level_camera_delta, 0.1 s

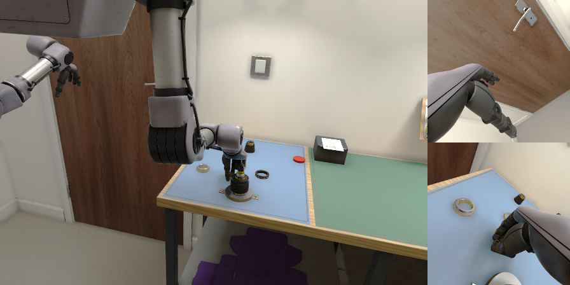R 79 529 921, 0 100 0, 25 0 97, 7, tips 15 34 125, 21 55 126, 5 57 126, -11 40 66, -27 38 59. L -558 292 1137, -25 94 24, -23 18 -96, 96, tips 15 12 123, 26 -105 124, 5 -106 125, -16 -106 122, -40 -102 103. Base. Camera 544, 2 40 92, 100 -5 0

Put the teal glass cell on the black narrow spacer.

R500501500500500500493t501509497i500498498m500496498r500500498l500500498 L500500500
